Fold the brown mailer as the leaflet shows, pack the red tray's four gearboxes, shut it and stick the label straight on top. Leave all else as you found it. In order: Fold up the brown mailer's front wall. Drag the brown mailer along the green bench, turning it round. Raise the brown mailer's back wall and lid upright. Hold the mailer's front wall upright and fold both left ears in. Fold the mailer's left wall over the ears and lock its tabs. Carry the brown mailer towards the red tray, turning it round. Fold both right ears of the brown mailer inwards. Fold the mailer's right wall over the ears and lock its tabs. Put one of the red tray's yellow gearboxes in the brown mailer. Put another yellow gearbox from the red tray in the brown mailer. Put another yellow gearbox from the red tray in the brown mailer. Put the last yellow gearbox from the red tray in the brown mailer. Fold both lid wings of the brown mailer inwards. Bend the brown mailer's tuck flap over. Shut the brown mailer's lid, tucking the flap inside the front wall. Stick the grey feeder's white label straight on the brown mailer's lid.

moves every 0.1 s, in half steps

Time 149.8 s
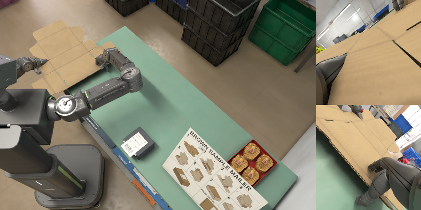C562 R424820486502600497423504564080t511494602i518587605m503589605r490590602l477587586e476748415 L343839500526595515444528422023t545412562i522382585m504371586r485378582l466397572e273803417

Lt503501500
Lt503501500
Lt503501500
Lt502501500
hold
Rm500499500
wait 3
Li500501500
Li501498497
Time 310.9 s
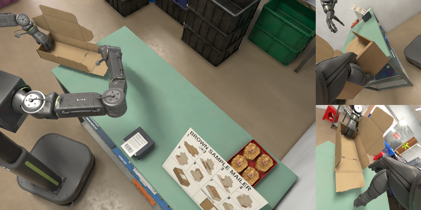C562 R435777467493599513453485587080t512489603i518588605m503590605r489590602l476588586e460727369 L342805508502600498412503548003t513468604i518452605m502453605r490454602l477456591e264738483

B518543419
Lm502511494l501502499 B517541421
L499498498 B516539426
B514536432
B513532440
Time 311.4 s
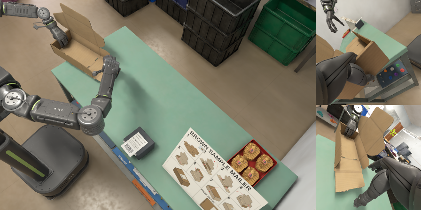C562 R442777451496599514478485597080t512489603i518588605m503590605r489590602l476588586e438727350 L363805516502600497428503570003t513468604i518452605m502453605r490454602l477456591e281738513

B511527448
B508522458
B506517469
B504511480
hold
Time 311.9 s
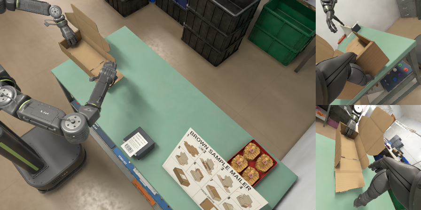C562 R443777443499599514492485599080t512489603i518588605m503590605r489590602l476588586e426727343 L374805518501600497439503579003t513468604i518452605m502453605r490454602l477456591e293738526

B500503496
B500507494
B500512488
B500517484
B500523479
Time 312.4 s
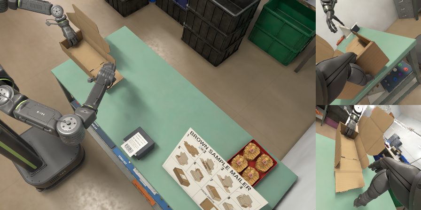C562 R442777441499599515495485599080t512489603i518588605m503590605r489590602l476588586e421727342 L375805518501600497442503581003t513468604i518452605m502453605r490454602l477456591e294738530

Lt502462475l500502500 B501528474
B501533469
B502538464
B502542460
B502546456
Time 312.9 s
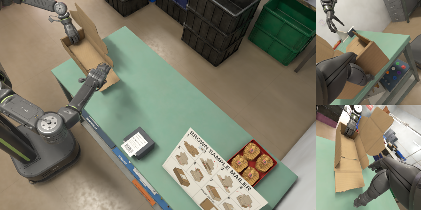C562 R434777439501599515507485599080t512489603i518588605m503590605r489590602l476588586e402727343 L377805523501600497451503587003t513468604i518452605m502453605r490454602l476456592e298738544

B502551452
R497498500 B503555448
B504558445
B504562442
B504565438
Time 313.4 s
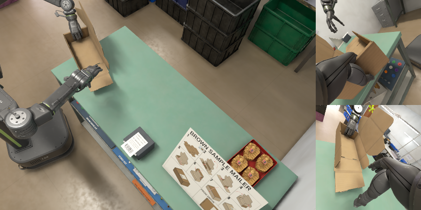C562 R423777437503599514523485596080t512489603i518588605m503590605r489590602l476588586e372727349 L381805530500600497467503594003t513468604i518452605m502453605r490454602l476456592e307738566

B504568435
B505570433
B505572432
Lt501462476i498526485m502512494l502501499 B505574430
B505576428
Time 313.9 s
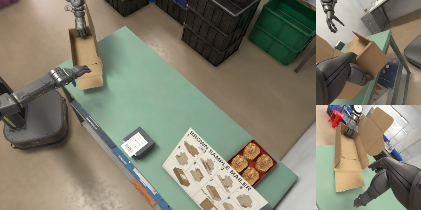C562 R405777438507599513548485587080t512489603i518588605m503590605r489590602l476588586e336727364 L389805538500600497492503600003t513468604i518452605m503453605r490454602l476456591e326738591

B506577427
Lm500511494l501503499 B506577426
B506578426
B506578426
B506578426
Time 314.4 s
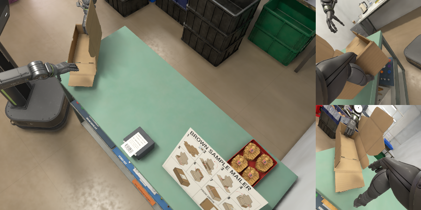C562 R388777443510599511569485571080t512489603i518588605m503590605r489590602l476588586e302727391 L399805544499600497519503598003t513468604i517452605m503453605r490454602l476456591e352738612

B506577426
B505576428
B505575429
B505573431
B505571432
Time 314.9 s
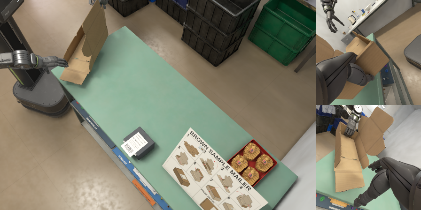C562 R373777453512599508585485551080t512489603i518588605m503590605r489590602l476588586e277727424 L410805548498600498544503590003t513468604i517452605m503453605r490454602l476456591e382738625

B505569435
B505566437
B504563440
B503560443
B503556447
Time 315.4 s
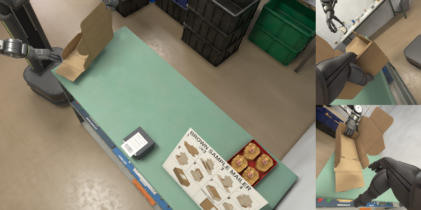C562 R363777464514599505594485531080t512489603i518588605m503590605r489590602l476588586e262727457 L420805548498600498563503578003t513468604i517452605m503453605r490454602l476456591e409738630

B503552450
B502548454
B502544458
B502540463
B501535467
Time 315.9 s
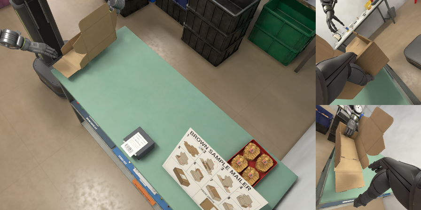C562 R357777473514599502598485515080t512489603i518588605m503590605r489590602l476588586e257727483 L427805547497600498574503567003t513468604i517452605m503453605r490454602l476456591e430738629

B501530472
B501525476
B501520481
B500514486
B500509491
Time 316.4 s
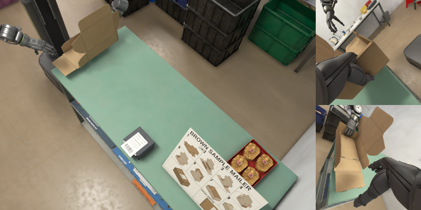C562 R355777478514599501599486507080t512489603i518588605m503590605r489590602l476588586e255727496 L430805546497600499580503561003t513468604i517452605m503453605r490454602l476456591e440738628

Ll503502499
hold
hold
hold
hold
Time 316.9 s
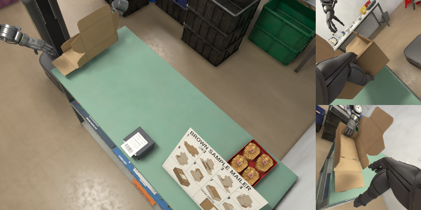C562 R354777478515599501599485507080t512489603i518588605m503590605r489590602l476588586e255727497 L430805546497600499580503560003t513468604i517452605m503453605r490454602l477456591e441738627

hold
hold
hold
hold
Ll501502499
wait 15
Ll500502499
hold
hold
hold
hold
hold
hold
hold
hold
hold
hold
Ll502502500
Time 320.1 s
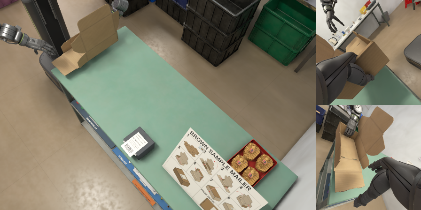C562 R355777478514599501599485507080t512489603i518588605m503590605r489590602l476588586e255727497 L430805546497600499580503560003t513468604i517452605m503453605r490454602l476456591e441738627

hold
B500502498
B500506494
B500511490
B500517485
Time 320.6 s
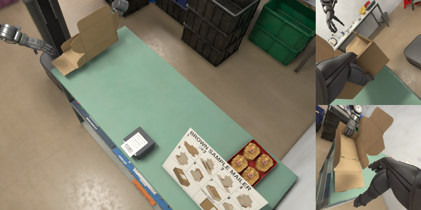C562 R354777478515599501599485506080t512489603i518588605m503590605r489590602l476588586e255727499 L430805545498600499581503559003t513468604i517452605m503453605r490454602l476456592e442738627

B500522481
B500527476
B500531472
B501536467
B501540463
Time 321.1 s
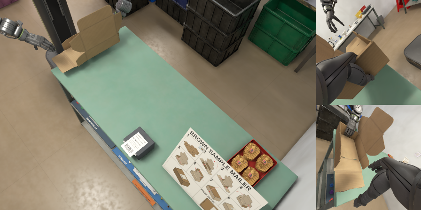C562 R353777484515599500599485498080t512489603i518588605m503590605r489590602l476588586e256727515 L434805545497600499585503552003t513468604i517452605m503453605r490454602l476456592e454738625

B501545459
B501549456
B502553452
B502557448
B503560445
